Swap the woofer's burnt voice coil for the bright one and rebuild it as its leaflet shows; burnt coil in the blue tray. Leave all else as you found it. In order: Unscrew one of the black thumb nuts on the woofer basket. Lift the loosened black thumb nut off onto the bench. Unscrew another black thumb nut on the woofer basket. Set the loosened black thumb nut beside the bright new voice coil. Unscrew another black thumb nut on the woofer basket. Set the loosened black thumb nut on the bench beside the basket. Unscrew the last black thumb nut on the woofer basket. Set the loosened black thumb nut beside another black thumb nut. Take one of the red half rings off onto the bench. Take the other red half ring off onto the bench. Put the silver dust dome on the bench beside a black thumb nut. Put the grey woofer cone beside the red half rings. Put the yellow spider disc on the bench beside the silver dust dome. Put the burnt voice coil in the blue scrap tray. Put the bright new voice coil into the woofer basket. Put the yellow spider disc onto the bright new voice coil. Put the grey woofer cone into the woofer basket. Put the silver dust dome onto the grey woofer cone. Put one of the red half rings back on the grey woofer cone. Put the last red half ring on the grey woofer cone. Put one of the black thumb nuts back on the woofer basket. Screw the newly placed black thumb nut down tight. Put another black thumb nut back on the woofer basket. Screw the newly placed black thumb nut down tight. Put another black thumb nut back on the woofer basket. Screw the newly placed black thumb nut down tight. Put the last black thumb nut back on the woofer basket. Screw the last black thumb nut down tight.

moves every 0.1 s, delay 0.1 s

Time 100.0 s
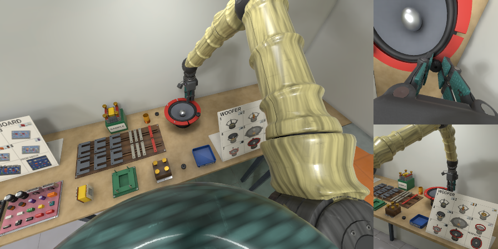C552 R502678442500600500457500590024e544531373 E481552

R500500499500445500500e530515504
R500500499500445500500
R500500499499445500500
R500500499499445500500e525516502
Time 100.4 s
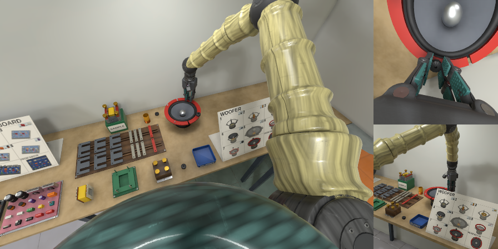C552 R502678442500600500404500528023e557536375 E481552

R500500499500445500500
R500500499500445500500e520516502
R500500499500445499500e521517501
R500500499500447499500
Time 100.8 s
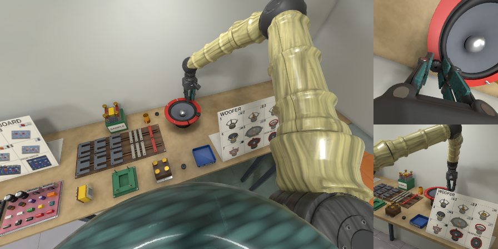C552 R502678442500600500421500439023e569544376 E481552

R500500499500448500500
R500500499500448500500e513512500
R501500499500448500500
R501500499500448500500e512512500
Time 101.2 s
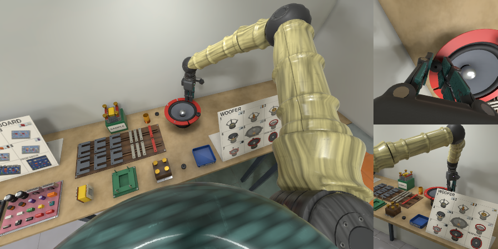C552 R502678442500600500488500401023e574549376 E481552

R501500499500450499500e511513500
R500500499500455499500
R501500499500464500500
R500500499500481500500
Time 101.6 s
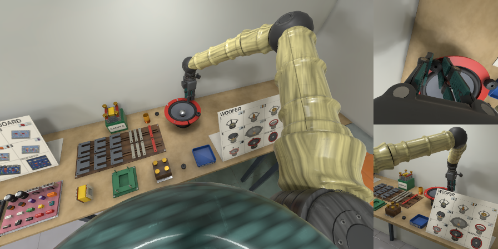C552 R502677442500600500548500412023e577552376 E481552

hold
hold
R500499500500500500500
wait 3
R500500500500500500500
hold
hold
